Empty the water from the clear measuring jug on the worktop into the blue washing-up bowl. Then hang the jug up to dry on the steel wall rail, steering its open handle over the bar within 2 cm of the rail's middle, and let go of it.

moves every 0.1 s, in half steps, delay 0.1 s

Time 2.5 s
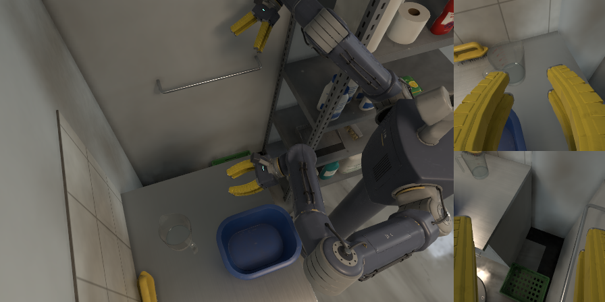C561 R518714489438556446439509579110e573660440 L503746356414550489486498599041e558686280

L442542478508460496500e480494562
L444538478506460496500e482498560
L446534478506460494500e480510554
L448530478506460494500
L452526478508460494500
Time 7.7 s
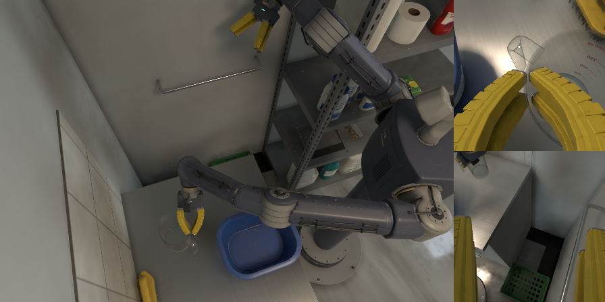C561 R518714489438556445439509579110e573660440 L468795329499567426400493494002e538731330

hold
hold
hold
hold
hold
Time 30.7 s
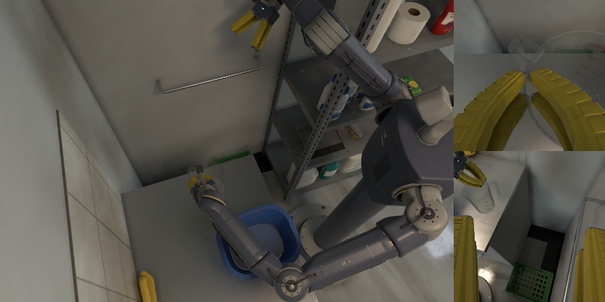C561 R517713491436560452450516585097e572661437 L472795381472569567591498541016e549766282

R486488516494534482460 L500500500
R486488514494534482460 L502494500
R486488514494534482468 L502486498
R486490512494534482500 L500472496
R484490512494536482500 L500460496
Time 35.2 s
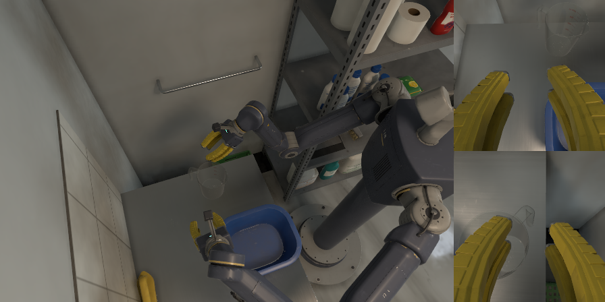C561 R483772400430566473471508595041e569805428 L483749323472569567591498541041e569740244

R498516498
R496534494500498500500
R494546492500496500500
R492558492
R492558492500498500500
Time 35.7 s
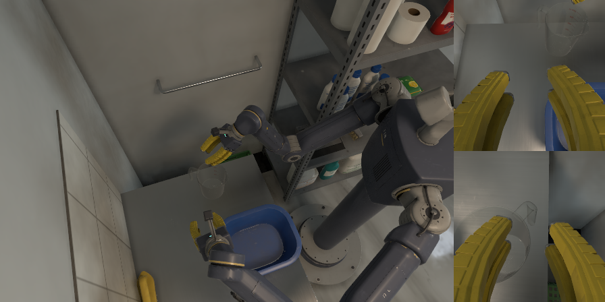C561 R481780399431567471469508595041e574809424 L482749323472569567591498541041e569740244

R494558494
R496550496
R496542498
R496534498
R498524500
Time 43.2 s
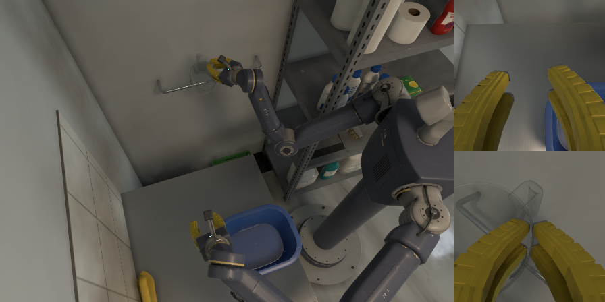C561 R490753494430536562558478578002e569804430 L483749323472569567591498541041e569740244

R586536505488474496500
R564526502492480498500
R540516500494486498500
R518508498
R506502500
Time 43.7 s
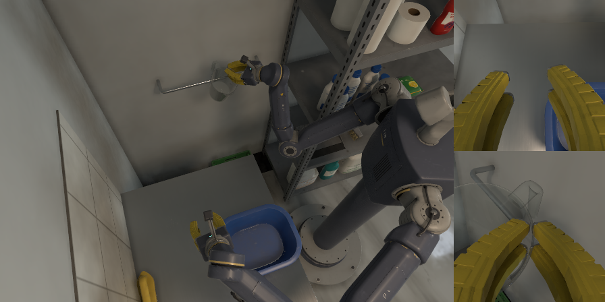C561 R504759494422541548544482588002e574810433 L483749323472569567591498541041e569740244

hold
hold
R500504502
R498512504502500502500
R496524508
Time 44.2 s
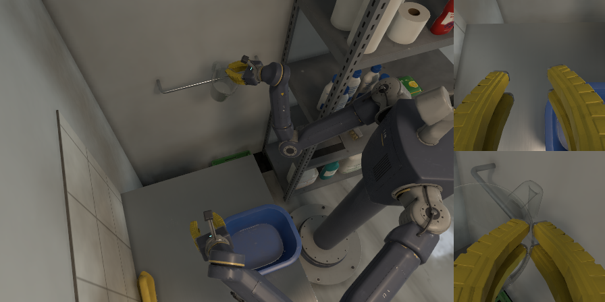C561 R504760495422541548544482588002e575811434 L483749323472569567591498541041e569740244

R494534510504500502500
R494546514506500504500
R492554516508500506500
R492558516512500506500
R492560514516500508500
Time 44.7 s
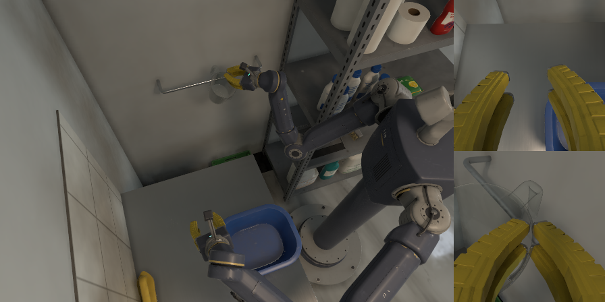C561 R502770498421536550545479587002e582819434 L483749323472569567591498541041e569740244

R494560512520502510500e568550488
R494562514522502510500e570546486
R492560514522502510500
R492560518522502512500
R492554520522502512500
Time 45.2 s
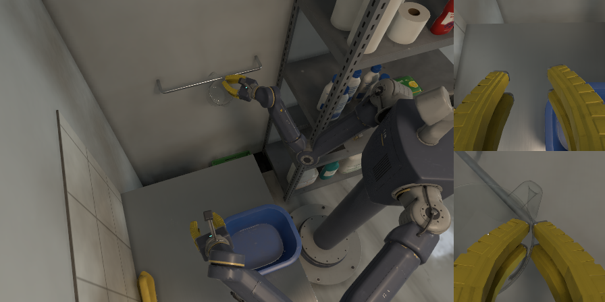C561 R500786502420521556549467581002e599830433 L483749323472569567591498541041e569740244

R492548520522502510500
R492538518516502506500
R494528514512500504500
R496516508
R500510504504500502500
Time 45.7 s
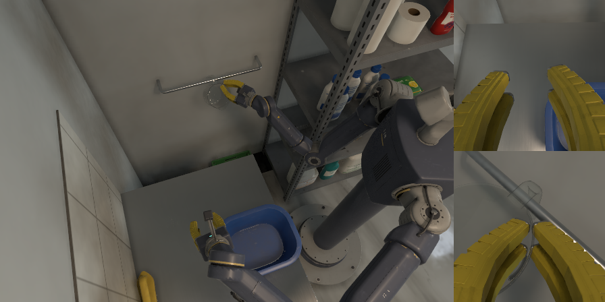C561 R498796506420507559552459575002e610836435 L483749323472569567591498541041e569740244

R500504502
hold
hold
hold
R500498500500500500523
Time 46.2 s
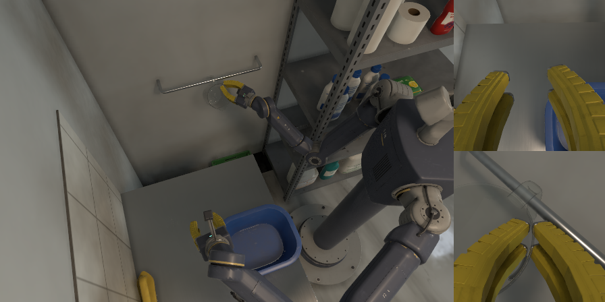C561 R498797507420506559552459575002e611836435 L483749323472569567591498541041e569740244

hold
hold
hold
hold
hold
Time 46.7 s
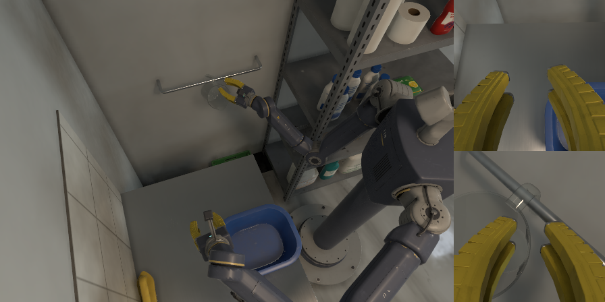C561 R498796507420506559552459575030e611836435 L483749323472569567591498541041e569740244

hold
hold
hold
hold
hold
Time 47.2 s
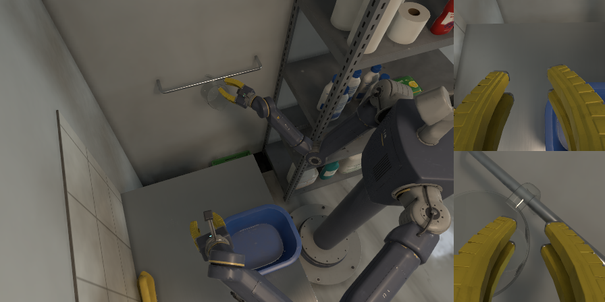C561 R498797507420506559552459575030e611836435 L483749323472569567591498541041e569740244

hold
R500500498
R502498496
R506492490
R510486484e500498480
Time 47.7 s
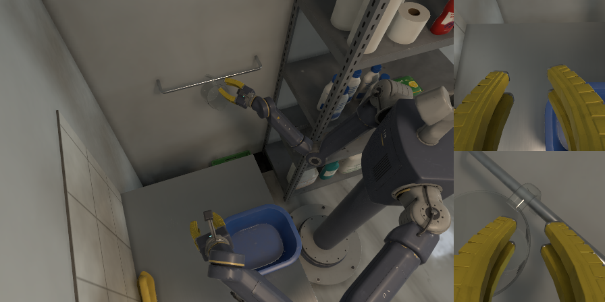C561 R498796506420506559552459575030e611836435 L483749323472569567591498541041e569740244

R514482476
R516478472
R518478472e510504492
R512484478e510506506
R508490488e510506512
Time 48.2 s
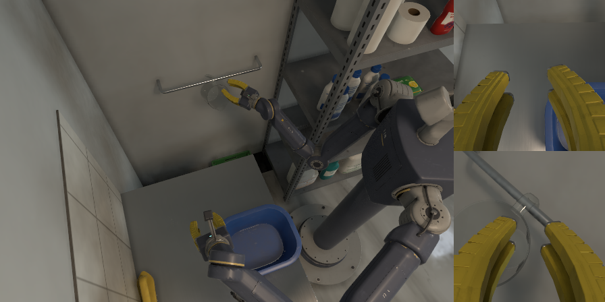C561 R502791499420506559552459575030e612837431 L483749323472569567591498541041e569740244

Re504502508
hold
R500500500
hold
R502500498500500500540
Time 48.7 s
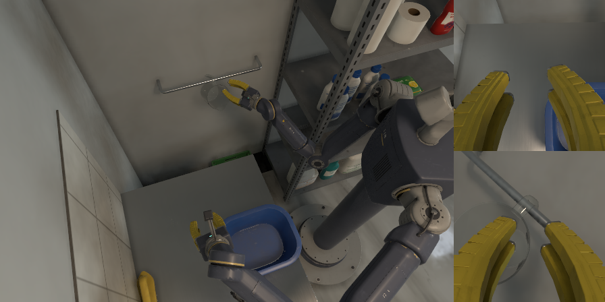C561 R503790499420506559552459575030e613837432 L483749323472569567591498541041e569740244

R508498492500500500540
R518492482500500500540
R534484464500500500540
R548478450500500500540e532510474
R556476442500500500540e542512480
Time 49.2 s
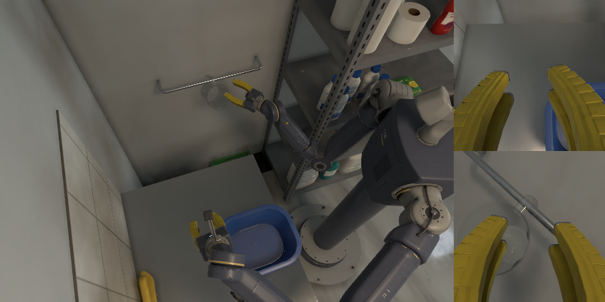C561 R509788492420506559552459575064e617838427 L482749323472569567591498541041e569740244

R556476446500500500540e542512490
R544482458500500500538e532510498
R528488472e520506504
R512494488e510504504
Re502502502
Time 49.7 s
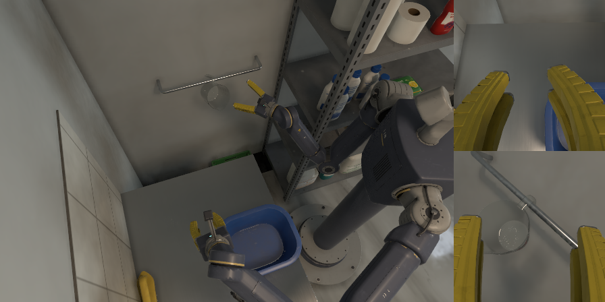C561 R519784483420506559552459575103e624840426 L483749323472569567591498541041e569740244

R500500500
hold
hold
hold
hold
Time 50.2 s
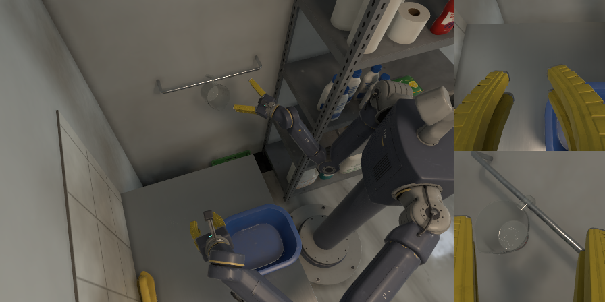C561 R519784483420506559552459575110e624841426 L483749323472569567591498541041e569740244

hold
hold
hold
hold
hold
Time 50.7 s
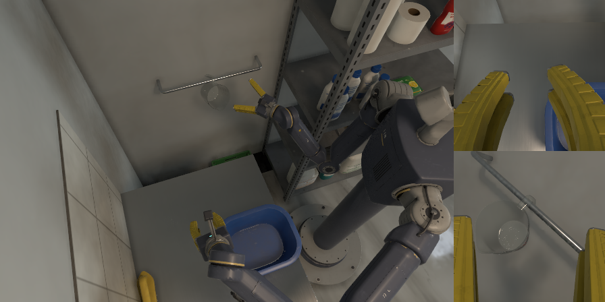C561 R519784483420506559552459575110e624841426 L483749323472569567591498541041e569740244

hold
hold
hold
hold
hold
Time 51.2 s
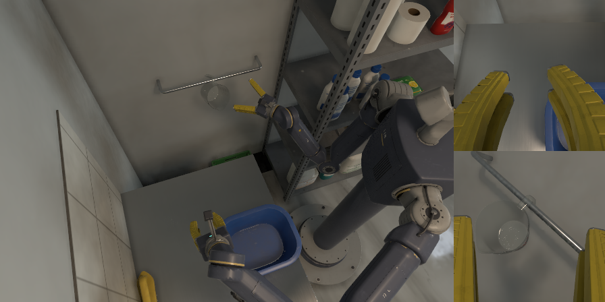C561 R519784483420506559552459575110e624841426 L483749323472569567591498541041e569740244

hold
hold
hold
hold
hold
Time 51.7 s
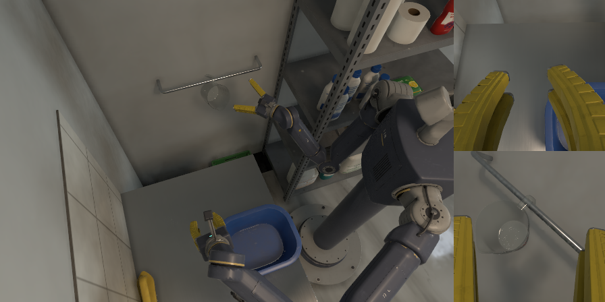C561 R519784483420506559552459575110e624841426 L483749323472569567591498541041e569740244

done
